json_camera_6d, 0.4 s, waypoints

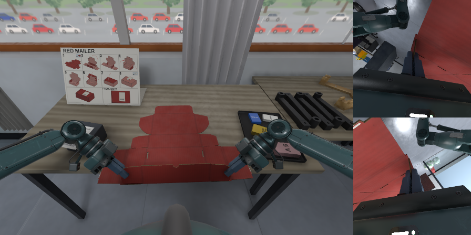R 175 184 533, -68 69 25, 0 34 -94, 2. L -173 188 527, 68 69 25, -1 -34 94, 3. Base. Head 0 41. Camera 534, 0 -75 -66
{"right": {"position": [0.175, 0.184, 0.533], "rotation": [0.732, 0.641, 0.232, -0.004, 0.345, -0.939], "gripper": 0.002}, "left": {"position": [-0.173, 0.188, 0.527], "rotation": [-0.735, 0.640, 0.224, -0.008, -0.338, 0.941], "gripper": 0.003}, "base": [0.000, 0.000, 0.000], "head": [0.001, 0.721]}

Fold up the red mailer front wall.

{"right": {"position": [0.170, 0.182, 0.552], "rotation": [0.770, 0.636, -0.043, -0.001, -0.066, -0.998], "gripper": 0.000}, "left": {"position": [-0.168, 0.186, 0.546], "rotation": [-0.772, 0.634, -0.050, 0.003, 0.082, 0.997], "gripper": 0.000}, "base": [0.000, 0.000, 0.000], "head": [-0.002, 0.721]}
